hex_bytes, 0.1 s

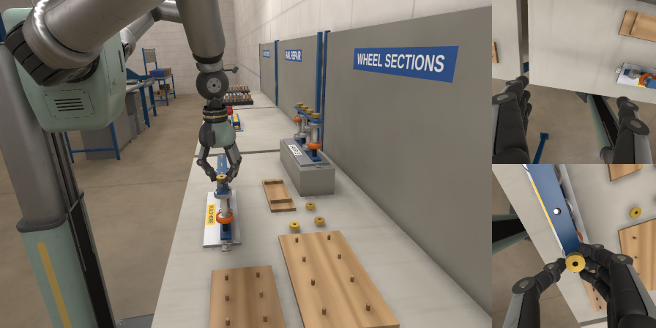R -80 304 741, 0 100 1, 98 0 -19, 23, tips 0 -19 145, 23 14 146, 0 22 147, -23 15 146. L -126 186 1243, 0 100 0, 18 0 -98, 126, tips 0 76 145, 23 -74 147, 0 -74 147, -23 -74 147. Base. Camera 488, -2 35 94, 100 5 0

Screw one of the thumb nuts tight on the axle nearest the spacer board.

8007FD8147F780480EEF18007E97FF80080080080080080080080C800800800800800800800000800800800800800800800800800800800800800800800
